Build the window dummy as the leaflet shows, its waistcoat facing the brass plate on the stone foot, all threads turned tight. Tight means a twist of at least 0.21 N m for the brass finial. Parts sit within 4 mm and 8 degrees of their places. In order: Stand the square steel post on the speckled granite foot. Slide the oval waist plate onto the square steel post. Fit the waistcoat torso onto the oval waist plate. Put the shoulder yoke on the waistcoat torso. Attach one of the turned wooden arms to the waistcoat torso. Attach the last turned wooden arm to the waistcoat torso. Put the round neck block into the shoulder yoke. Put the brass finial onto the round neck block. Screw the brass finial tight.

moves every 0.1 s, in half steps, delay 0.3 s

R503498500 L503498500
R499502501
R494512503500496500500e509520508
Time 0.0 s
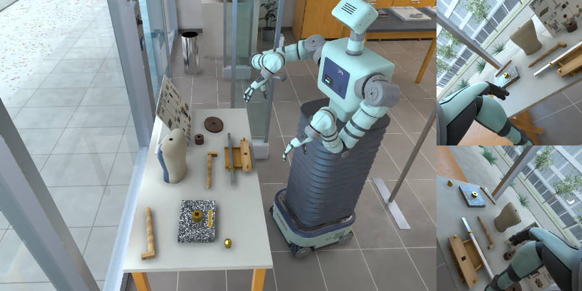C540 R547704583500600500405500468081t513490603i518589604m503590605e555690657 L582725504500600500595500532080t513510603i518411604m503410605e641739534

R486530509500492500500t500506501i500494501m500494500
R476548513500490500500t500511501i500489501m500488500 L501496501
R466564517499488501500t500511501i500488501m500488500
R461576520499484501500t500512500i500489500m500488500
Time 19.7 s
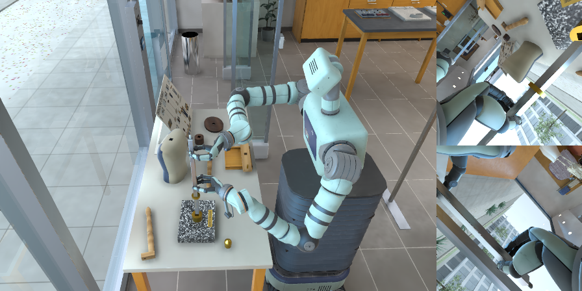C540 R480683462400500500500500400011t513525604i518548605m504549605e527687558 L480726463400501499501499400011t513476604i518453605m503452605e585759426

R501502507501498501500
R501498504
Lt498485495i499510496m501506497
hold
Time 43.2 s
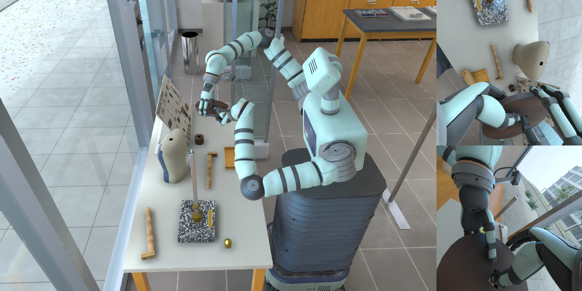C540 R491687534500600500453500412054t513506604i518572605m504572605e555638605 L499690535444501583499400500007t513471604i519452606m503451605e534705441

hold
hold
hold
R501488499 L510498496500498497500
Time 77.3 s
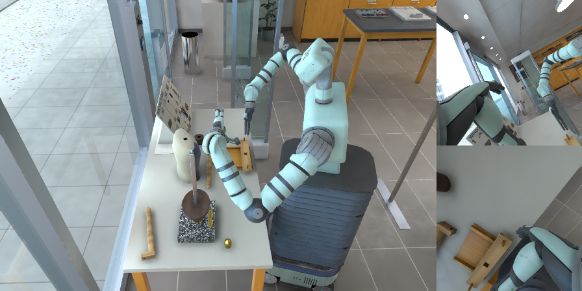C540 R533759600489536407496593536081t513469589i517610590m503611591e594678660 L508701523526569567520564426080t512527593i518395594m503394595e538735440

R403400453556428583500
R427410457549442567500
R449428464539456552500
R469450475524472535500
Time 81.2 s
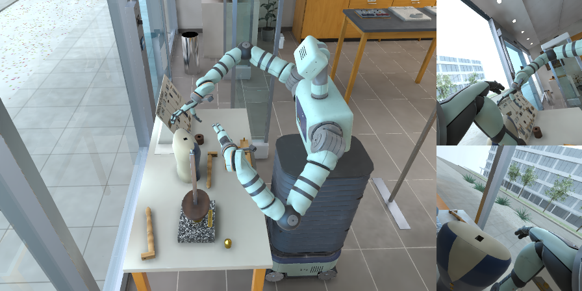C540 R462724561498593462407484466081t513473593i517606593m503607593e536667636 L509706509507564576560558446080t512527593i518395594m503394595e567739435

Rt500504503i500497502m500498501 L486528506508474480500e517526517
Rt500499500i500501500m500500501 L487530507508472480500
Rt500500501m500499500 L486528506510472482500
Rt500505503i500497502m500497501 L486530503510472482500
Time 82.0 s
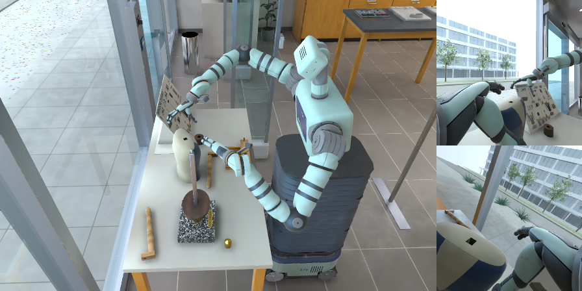C540 R459724561498593462407484466081t513475595i518605594m504605594e534668634 L501720513494553585591538483080t512527593i518395594m503394595e576749440

L484540493510470487500
L483544492511470489500
L480548489511470489500
L477554486513470490500
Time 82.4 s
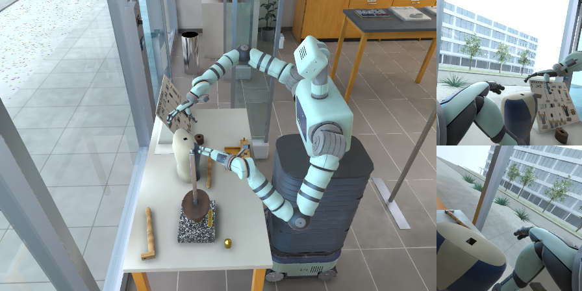C540 R459724561498593462407484466081t513474594i518605594m504606595e534668634 L497728513481548586596527507080t512527593i518395594m503394595e582756447

L470562488513474490500
L465568493514478489500e513514544
L456572502513486490500e496504521
L451572510513492493500e479498513
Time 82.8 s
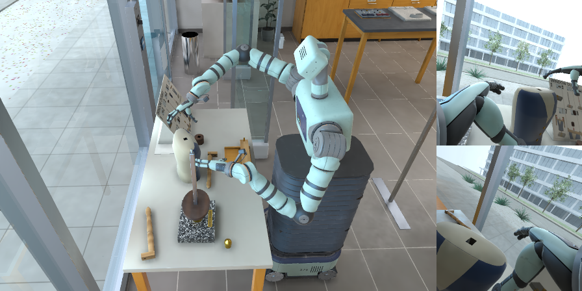C540 R459724561498593462407484466081t513474594i518605594m504605595e534668634 L491741510464541584593515533080t512527593i518395594m503394595e591764462

L454562519511498491500
L458548523507504493500
L472530520504504496500
L485516513503502497500
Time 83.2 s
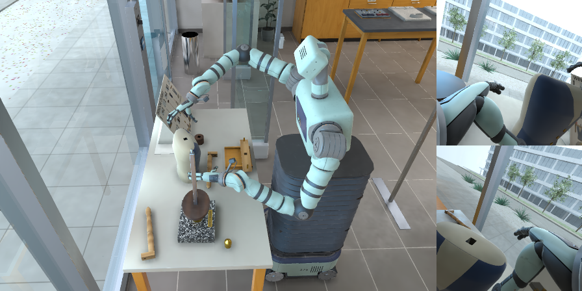C540 R459724561497593462407484467081t513474593i518605594m504605595e534668634 L482755510459536584591506542080t512527593i518395594m503394595e589765466

L493506507501502499500
L497500503
hold
hold
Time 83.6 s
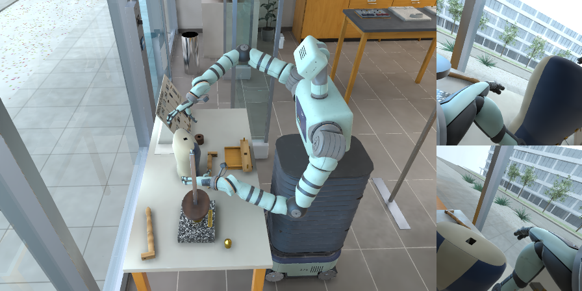C540 R459725561498593462407484466081t513474594i518605594m504605595e534668634 L475763515462534586592500540080t512527593i518395594m503394595e583763467

hold
hold
hold
R501496499
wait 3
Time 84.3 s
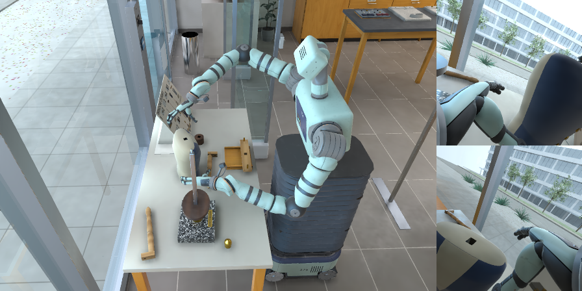C540 R459724561498592462407484466081t513474593i518605594m504605595e534668634 L475763515463534586592500540080t512527593i518395594m503394595e583763467

R504504496 L499500507
R504516490500502500500 L496504516
R504530484 L490510530500502500500e480496512
R505542480 L485514541e472492509
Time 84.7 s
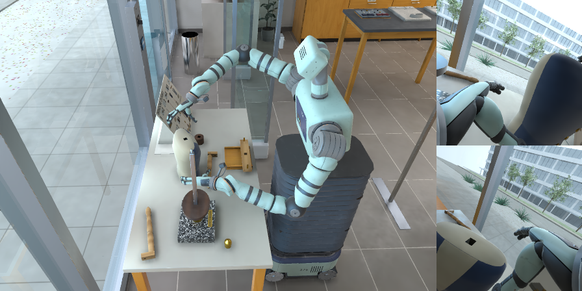C540 R459724561497592462407484467081t513474593i518605594m504605595e534668634 L474764515463534586592500540080t512527593i518395594m503394595e583763467

R505550477 L482516547e468488510
R504550476 L482516547e468490519
R503542480 L485512541
R503534486501502501500 L489510534
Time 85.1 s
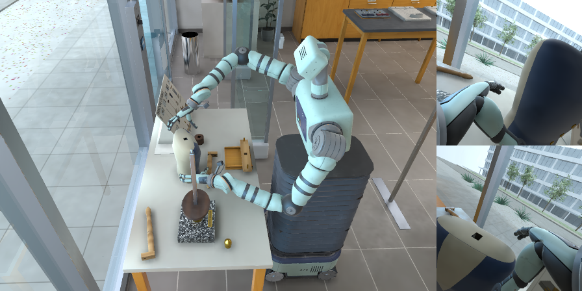C540 R459733557497593462407484467081t513474593i518605594m504605595e532670631 L472767523464534587592500539080t512527593i518395594m503394595e579762469

R504520490 L493504521
R504508496 L497502511
R503502497
hold
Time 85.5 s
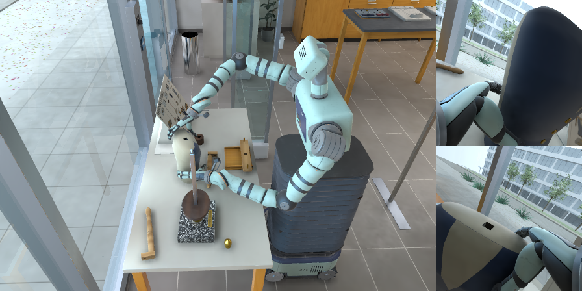C540 R459742553497593463407484468081t513474593i518605594m504605595e529676627 L468770532464534587592500539080t512527593i518395594m503394595e574761475

hold
Rt500501501i500495503m500498502 Lt500498502i500502502m500504502
Rt500503503i500493505m500495504 Lt500496503i500505503m500506504
Rt500504503 Li500505504
Ri500494504m500495504 Lt500496503i500505504m500505504
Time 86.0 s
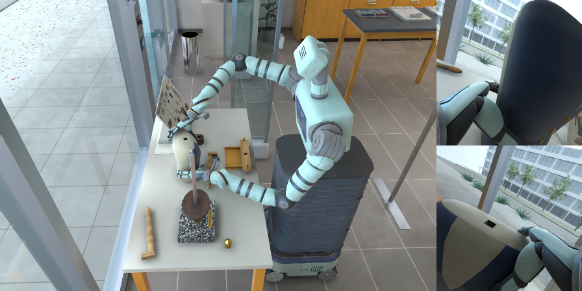C540 R459743553497593463407484468081t513474593i518605594m504605595e529677626 L468770532464534587592500539080t512527593i518395594m503394595e574761475

Ri500493504m500495503 Li500504503m500505503
Rt500502501i500493504m500495503 Li500506504m500505504
Rt500503502i500498501m500494504 Lt500498501i500507504m500505503
Rt500504502i500499500m500495503 Lt500497502i500506504m500505503
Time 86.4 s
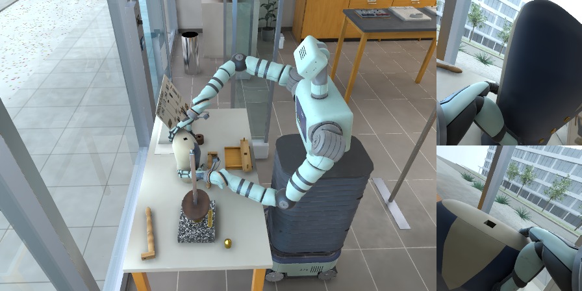C540 R459743553497593463407484468081t513478597i518597600m504599600e529677626 L468770532464534587592500539080t512522597i518401599m503401600e574761475

Rt500504503m500495503 Lt500496502i500507503m500506502
Rt500501501m500494502 Lt500496502i500502500m500506502
R504498499t501499499m500494501 Lt500496502m500505502
Rt501499499m500495501 Lt500496502m500504501
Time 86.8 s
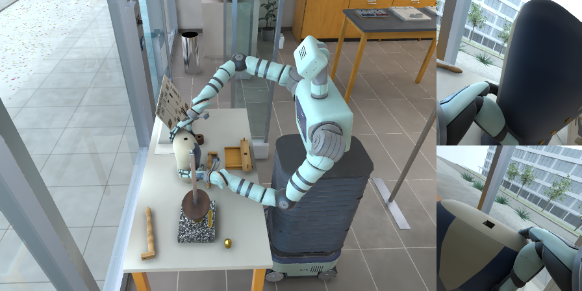C540 R459743553497593463407484468081t513480598i518596601m504594603e529677626 L468770532464534587592500539080t512520598i518406602m503407603e574761475

Rt500506502i500497501m500499500 Lt500496502i500498499m500501500
Rt500514505i500493503m500497501 Lt501495503i500497499
Rt500521507i500488504m500495501 L503496500t501496502
Rm500493501 Lt500496502
